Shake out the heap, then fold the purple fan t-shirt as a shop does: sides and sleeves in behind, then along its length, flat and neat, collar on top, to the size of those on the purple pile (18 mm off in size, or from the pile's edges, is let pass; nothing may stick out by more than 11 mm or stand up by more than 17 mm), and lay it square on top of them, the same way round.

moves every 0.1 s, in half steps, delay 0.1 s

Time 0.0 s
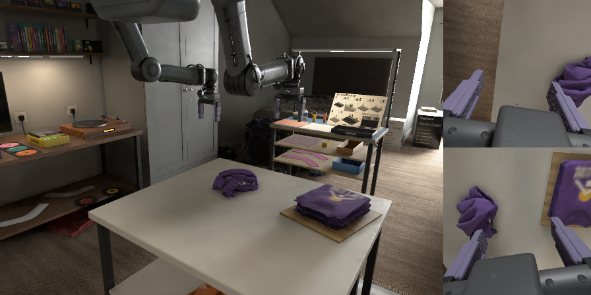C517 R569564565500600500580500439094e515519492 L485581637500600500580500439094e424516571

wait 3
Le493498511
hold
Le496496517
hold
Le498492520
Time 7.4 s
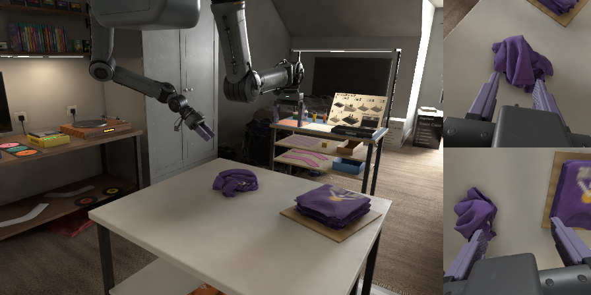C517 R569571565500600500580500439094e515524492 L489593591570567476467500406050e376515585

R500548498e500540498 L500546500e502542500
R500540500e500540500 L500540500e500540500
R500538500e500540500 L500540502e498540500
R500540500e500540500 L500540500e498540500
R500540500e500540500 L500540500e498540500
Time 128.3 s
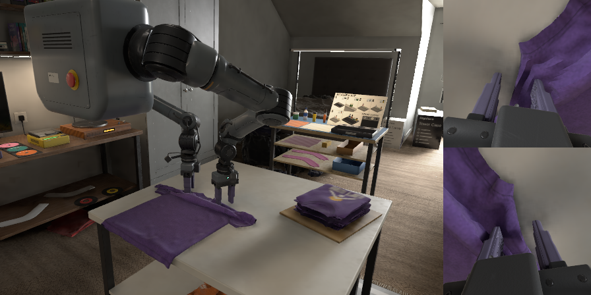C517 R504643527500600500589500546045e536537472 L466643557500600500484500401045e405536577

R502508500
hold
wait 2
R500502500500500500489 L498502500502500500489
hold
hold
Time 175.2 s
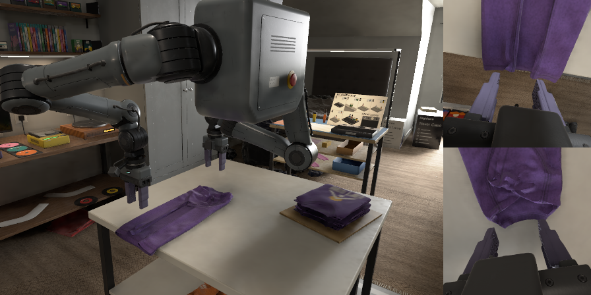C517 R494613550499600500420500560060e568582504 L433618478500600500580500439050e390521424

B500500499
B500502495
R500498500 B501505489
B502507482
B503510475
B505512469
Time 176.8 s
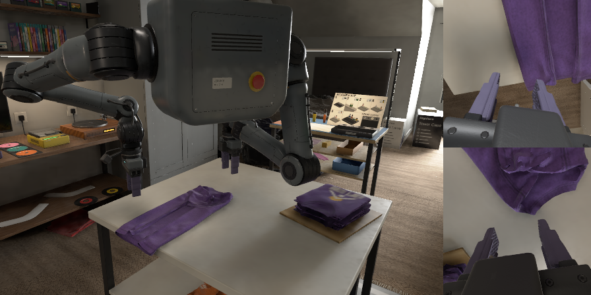C517 R510613542500600500453500588060e558583470 L424618502500600500546500411050e363521472

B512530420
B513531419
B513532418
B513532417
R500500500 B513532417
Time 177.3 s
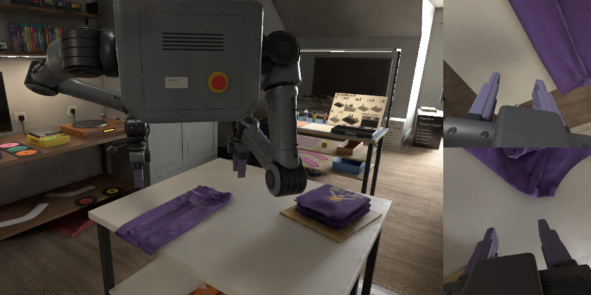C517 R518613533500600500482500598060e542583449 L424618521500600500517500402050e357521511

B513531417
B513531419
B512530421
B512530423
B511529425
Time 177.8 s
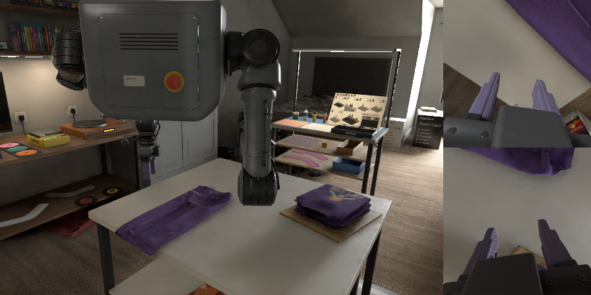C517 R523613521500600500514500599060e520583434 L430618539500600500486500401050e363521550

B511528428
B510526431
B510524436
B509523441
B508521446
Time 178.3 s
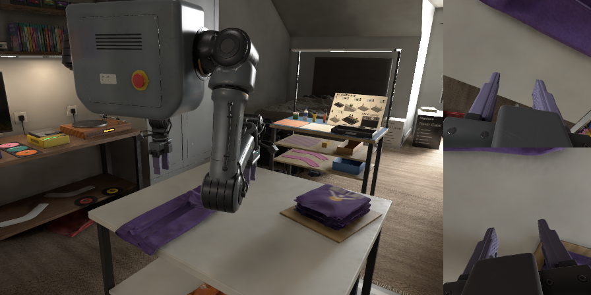C517 R525613510500600500540500592060e498583427 L440618553500600500460500409050e379521581

B507519450
B506517456
B505515462
B504512469
B504510475
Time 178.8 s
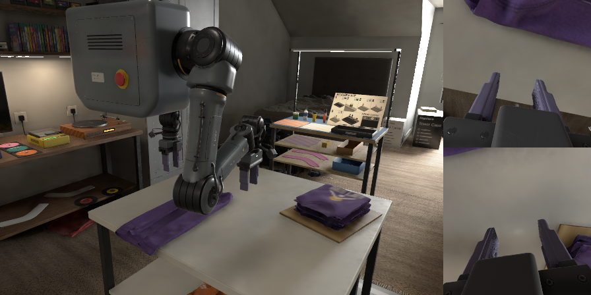C517 R524613503500600500556500583060e483583426 L448618560500600500444500417050e393521599

B503508481
B502505488
B500502495
hold
hold
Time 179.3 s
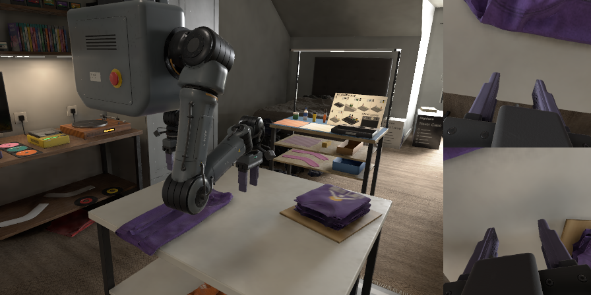C517 R523613501500600500561500579060e477583427 L452618563500600500439500421050e399521605

hold
hold
hold
R489502527500500500495 L520500502502500500505
R478504555502500498500 L543502503502500498500
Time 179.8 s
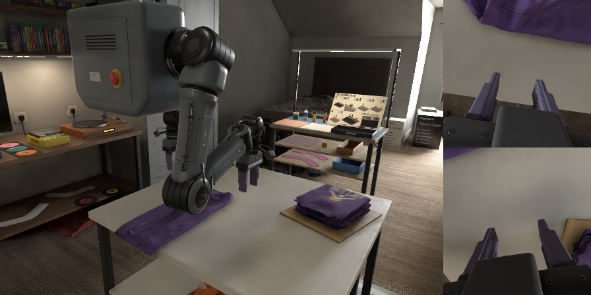C517 R523613500500600500561500579060e477583427 L452618562500600500439500421050e399521605

R476504571 L557502508502500498500
R470506576504500500500 L559504507504500498500
R467510582504500500500 L563508507504500498500
R468514586504500498500 L565512507504498498500
R470520590506498497500 L568516512506498495500
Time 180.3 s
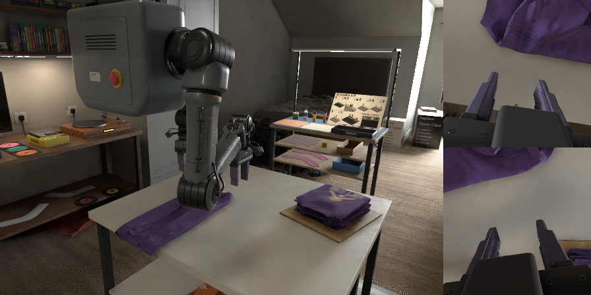C517 R516615519501600501561498579055e486585437 L466619564502600503439504421055e411523603

R474524590506498497500 L564520517
R483534580 L542522517496500500500
R498540569 L520524516489500507500
R505540544493500507500 L507528511485500512500
R506538519483500514500 L505528507483500512500
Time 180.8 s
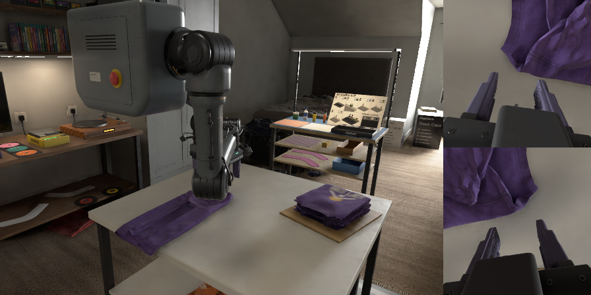C517 R511623542504600504560495580055e492586452 L480625568501600501439501420055e420526599

R505536507480500516500 L504526504485500512500
R503530506483500514500 L500524502487500510500e519506490
R502518502491500509500 L500516500493500505500
hold
hold
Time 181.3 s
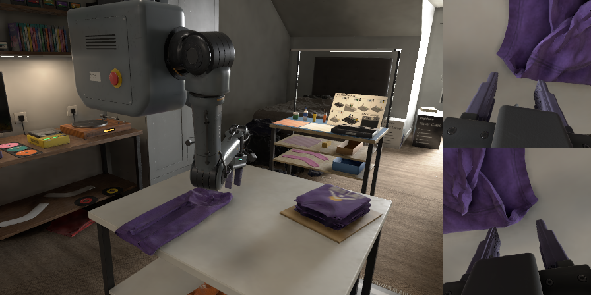C517 R512631545491599489560514579055e490584464 L480631569492599489440486421055e425528596

hold
R500508502494500503500 L500508500496500504500
R500518502489500507500 L500518500491500507500
R500522504487500510500 L500522502487500510500
R500524502487500510500 L500524504487500510500
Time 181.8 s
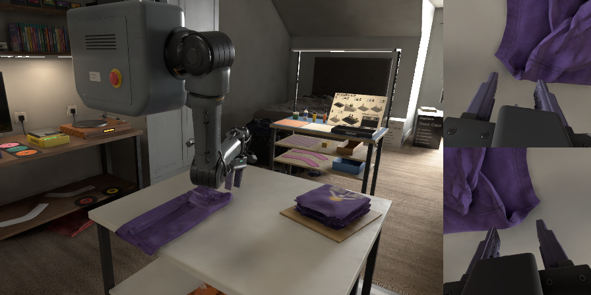C517 R512633545489598485559519578055e490584467 L480633569489598485440482422055e426530595

R500526504487500510500 L500526502485500510500
R500526502487500510500 L500528500485500510500
R500524504487500510500 L500524502487500510500
R500520502489500509500 L500520502491500509500e533506476
R500510502 L500512502494500505500
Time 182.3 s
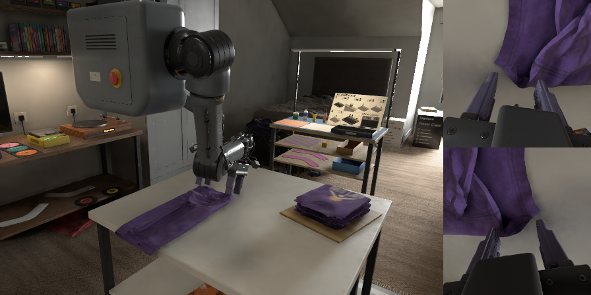C517 R512640546479594473557534575055e492581476 L480640570479594472443466425055e434534589

R500504500498500500494 L500504500498500502494
R496502496500500500500 L496502496
R495502494500500500488 L493502495500500500488
R495504493 L493504493
R495504493500500500482 L493504493500500500489
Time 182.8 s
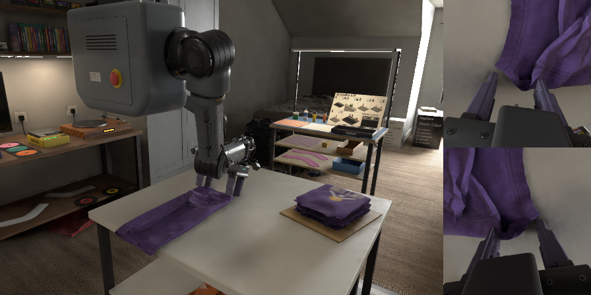C517 R512642546477593470556537574055e492580478 L480642569477593470444462426048e436534587

R497502494 L495502494
R498502496500500500492 L498502496500500500492
R496502496 L497502494
R495502494500500500495 L495502494500500500494
R495502494 L495504494
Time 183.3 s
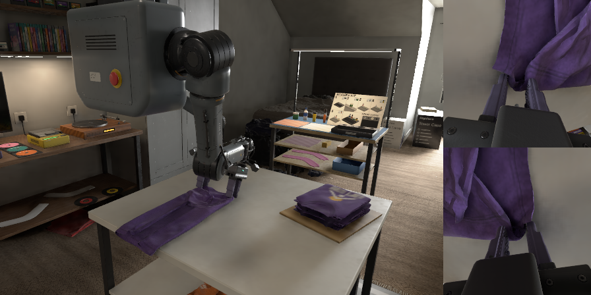C517 R511643544477593470556537574029e491581476 L479643568477593470444462426029e435535588

R495504494500500500493 L497504494500500500494
R495504494 L497502494
R497504492500500500494 L495502494500500500494
R497502494 L495502494
R495502494500500500496 L495502494500500500496
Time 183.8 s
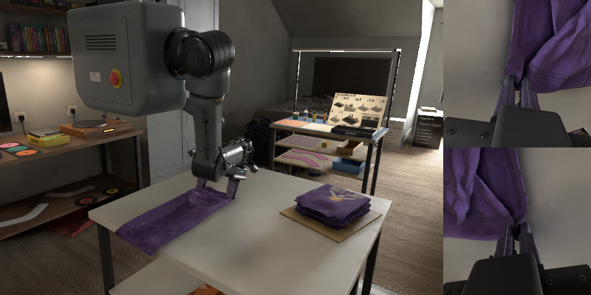C517 R509643542477593470556537574011e490582475 L478643566477593470444462426011e434536588

R495502494 L495504494
R495504493 L493504493
R493506491 L493504491
R491506489 L493504491
L493504493
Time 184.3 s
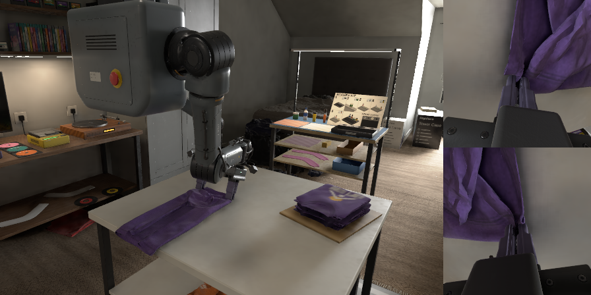C517 R509643541477593470556537574007e489582473 L477644565477593470444463426006e433536589

hold
hold
hold
hold
R498492496507500495500 L498492496507500495500
R498478496515500488500 L498478496515500488500
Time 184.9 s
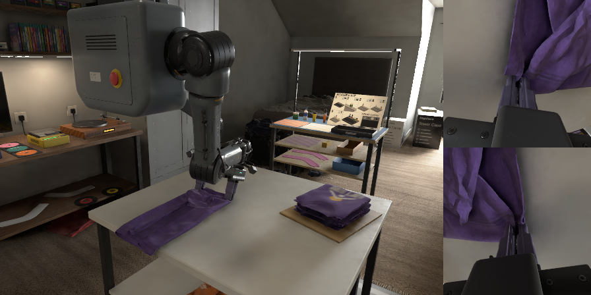C517 R508643541477593470556537574007e489582472 L476644564477593470444463426006e432536589

R495470493519500486500 L496470496519500486500
R495464494520500484495 L496462498522500485500
R497458494522500481500e507510439 L497456494522500483500
R493454491524500481500e513508436 L495452491522500481500
R488448487524500483500e514506432 L490448487524500481500
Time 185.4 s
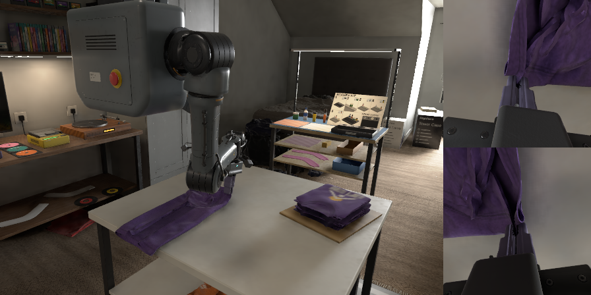C517 R507635539491599487560515579005e488585459 L475635563490599488440484421005e423531596

R486444483524500483500 L488446483526500481500
R486444480524500481500 L485444478524500481500e493472511
R483444476522500483500 L483444476522500483500e513458509
R479446474520500486500 L481446472520500486500e537442504
R476450470519500486500 L476448470519500486500e552436494
